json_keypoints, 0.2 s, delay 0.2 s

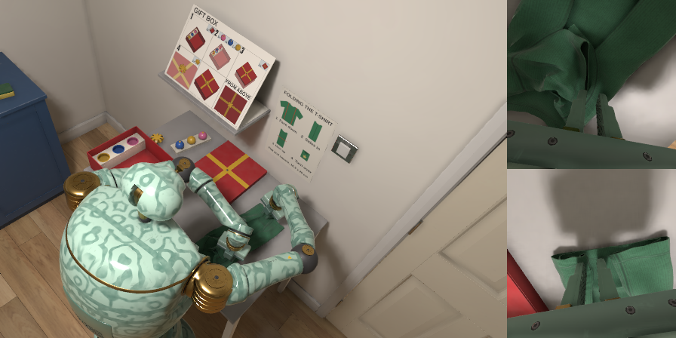R 592 -175 803, 6 22 -97, -27 -94 -23, 17. L 338 -167 811, 1 7 -100, 10 -99 -7, 16. Base. Camera -244 -407 2097, 59 24 -77, 55 -82 16
{"right": {"points": [584.7, -201.9, 920.1, 597.1, -157.9, 807.6, 587.3, -192.2, 799.1]}, "left": {"points": [336.3, -175.5, 931.0, 339.3, -185.0, 810.1, 335.9, -149.7, 812.4]}, "base": [0.0, 0.0, 0.000]}

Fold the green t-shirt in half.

{"right": {"points": [583.9, -196.3, 932.9, 595.5, -155.8, 818.4, 583.8, -197.2, 810.9]}, "left": {"points": [338.5, -172.0, 942.4, 340.0, -189.0, 821.7, 337.6, -145.5, 823.4]}}
